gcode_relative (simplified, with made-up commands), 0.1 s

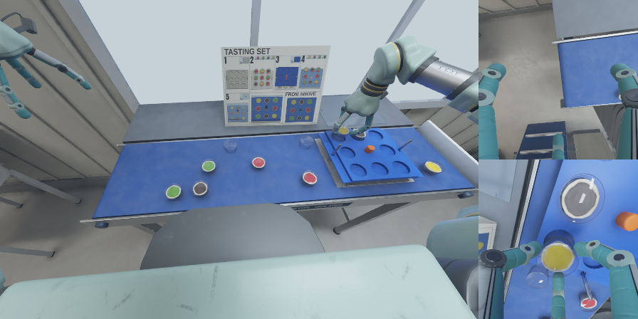R 501 -425 94, -1 1 -100, -99 15 1, 48, tips 0 -33 146, 27 16 146, -28 16 146. L 520 457 272, 0 0 -100, 39 -92 0, 142, tips 0 82 147, 71 -41 147, -71 -41 147. Base. Camera 98 -7 508, 58 -5 -81, -8 -100 0

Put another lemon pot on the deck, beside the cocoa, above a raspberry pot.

T1 G91 G1 X0.3 Y-0.1 Z-0.5 A0.0 B0.0 C0.0 S33.0
